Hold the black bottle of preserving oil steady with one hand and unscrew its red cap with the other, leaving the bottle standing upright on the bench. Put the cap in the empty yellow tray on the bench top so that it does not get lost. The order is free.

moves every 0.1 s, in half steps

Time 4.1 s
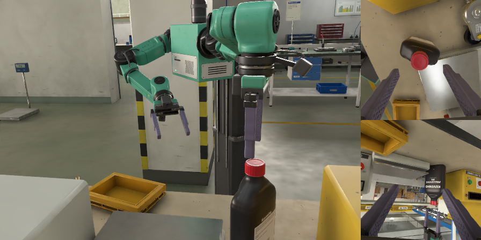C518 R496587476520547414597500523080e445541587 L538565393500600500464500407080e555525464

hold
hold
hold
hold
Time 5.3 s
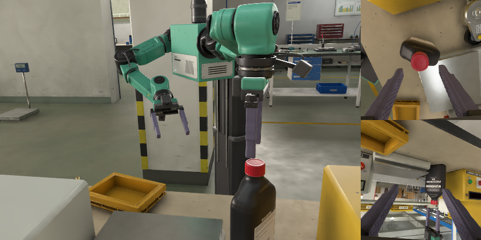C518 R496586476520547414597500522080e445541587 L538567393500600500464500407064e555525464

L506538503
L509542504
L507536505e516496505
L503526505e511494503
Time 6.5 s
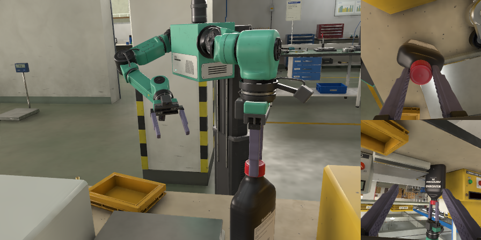C518 R496586476520547414597500522080e445541587 L539577393500600500464500407039e559525465

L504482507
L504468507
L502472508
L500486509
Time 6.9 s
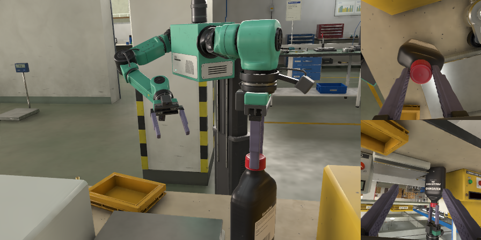C518 R496586476520547414597500522080e445541587 L540572393500600500464500407041e558524465

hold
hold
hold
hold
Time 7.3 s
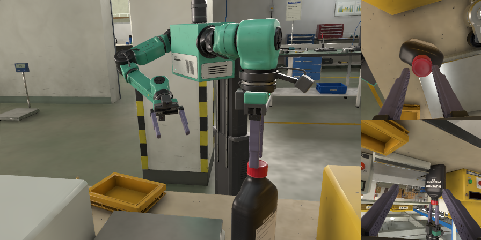C518 R496586476520547414597500522080e445541587 L540572393500600500464500407040e558524465

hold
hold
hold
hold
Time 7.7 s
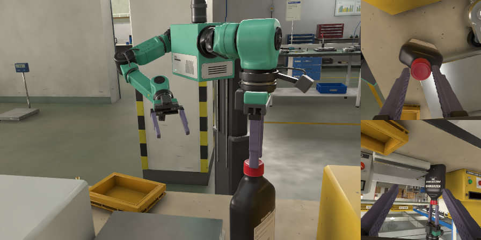C518 R496586476520547414597500522080e445541587 L540572393500600500464500407040e558524465

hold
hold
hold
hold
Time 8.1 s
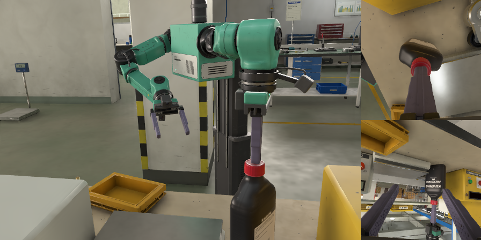C518 R496586476520547414597500522080e445541587 L540572393500600500464500407000e558524465

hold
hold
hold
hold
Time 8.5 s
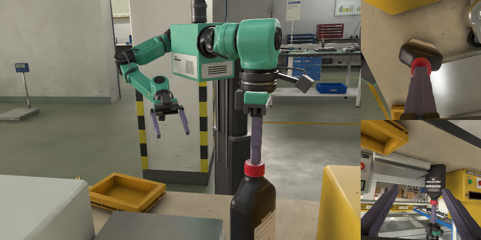C518 R496586476520547414597500522080e445541587 L540572393500600500464500407000e558524465

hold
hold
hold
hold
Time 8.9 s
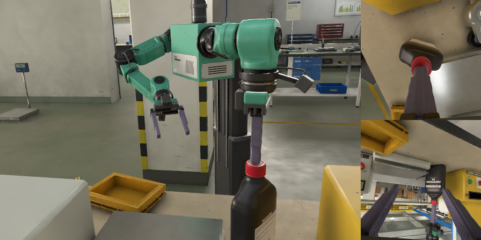C518 R496586476520547414597500522080e445541587 L540572393500600500464500407000e558524465

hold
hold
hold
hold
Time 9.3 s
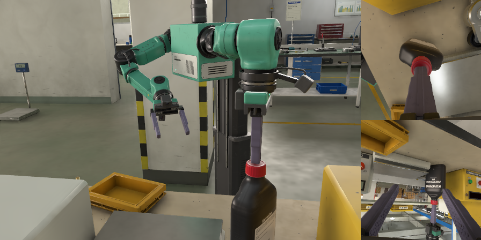C518 R496586476520547414597500522080e445541587 L540572393500600500464500407000e558524465

hold
hold
L501498506500500500540
L501498506500500500540
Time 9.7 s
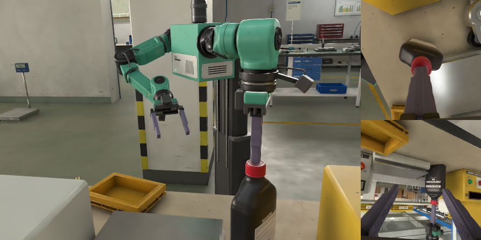C518 R496586476520547414597500522080e445541587 L540572393500600500464500407000e558525465

L503498505499500498540
L503498505499500498540
L501498506498500501520
hold
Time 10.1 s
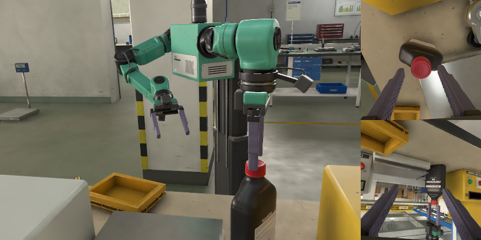C518 R496586476520547414597500522080e445541587 L539572393500600500464500407060e558524465

L504500507
L503508505
L502516503
L502518503
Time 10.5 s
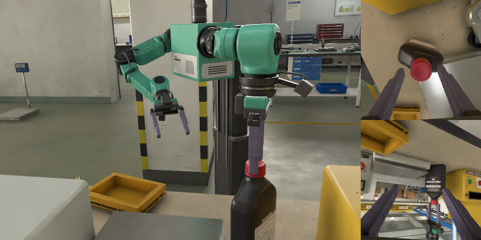C518 R496586476520547414597500522080e445541587 L540575393500600500464500407060e559524465

L500516504
L501508506
hold
hold
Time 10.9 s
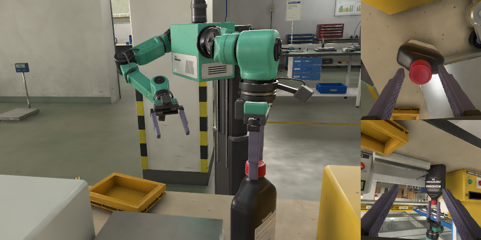C518 R496586476520547414597500522080e445541587 L540577392500600500464500407060e559525465

L501498506500500500460
L501498506500500500460
L501498506500500500460
L503498505500500500461
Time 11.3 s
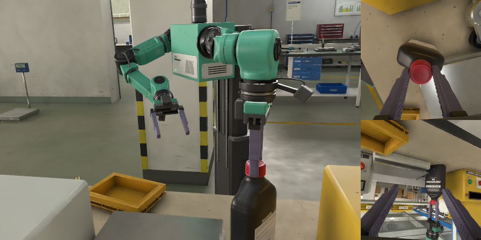C518 R496586476520547414597500522080e445541587 L539577392500600500464500407039e559525465

L503494505
L501480506
L501466506
L502474508
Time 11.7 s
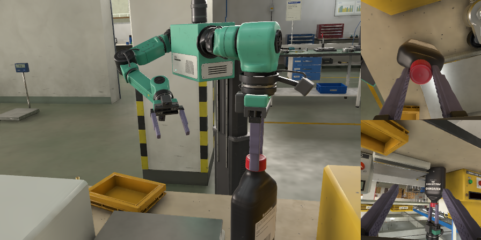C518 R496586476520547414597500522080e445541587 L540573392500600500464500407039e558525465

L500488509
L502494508
hold
hold
hold
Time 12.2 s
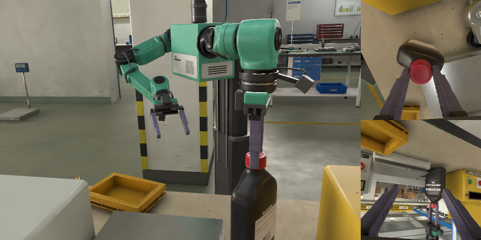C518 R496586476520547414597500522080e445541587 L540572392500600500464500407039e557525464

L507494512497508499500e533442509
L512494525497516499500
L522494543500520500500
L526494559501536502500
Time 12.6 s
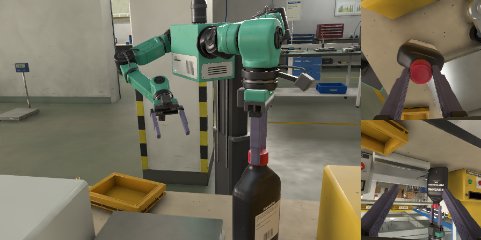C518 R496586476520547414597500522080e445541587 L542572398500600499452499413039e565509469

L528496569503552501500
L521496578502560499500
L508496578502564499500
L490498579502564499500
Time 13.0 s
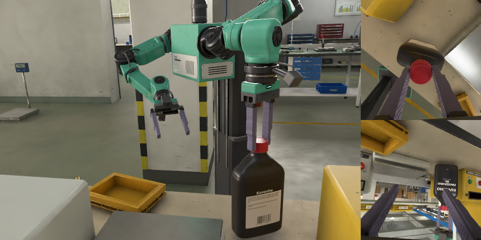C518 R496586476520547414597500522080e445541587 L546572414500600499418500443039e575496479

L473498575502564499500e520474532
L460496567502564499500e512484521
L450496558501564502500e507494512
L443496553501564502500
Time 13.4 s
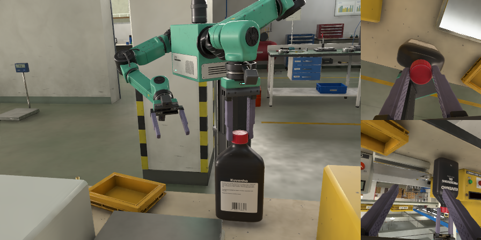C518 R496586476520547414597500522080e445541587 L536573428500600500401500488039e579491485

L440496548500564500500
L438496544500564500500
L438496544501562502500
L436496545501562502500
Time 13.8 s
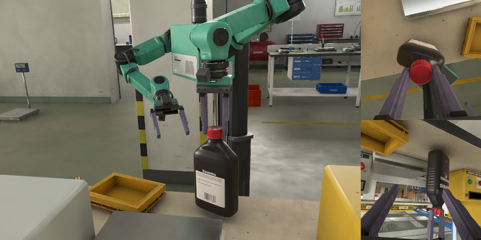C518 R496586476520547414597500522080e445541587 L524572436500600500405500531039e578493484

L436498545500562500500
L438498544500562500500
L440498543501560502500
L443504541501550502500
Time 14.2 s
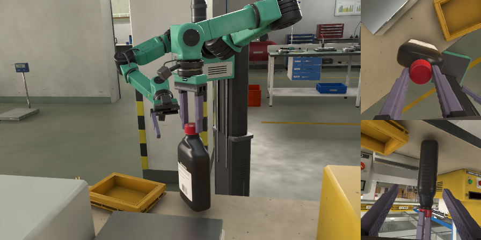C518 R496586476520547414597500522080e445541587 L508573446500600500434500575039e575498478

L452512537500538500500
L468520525500520500500
L484520516
L495510507
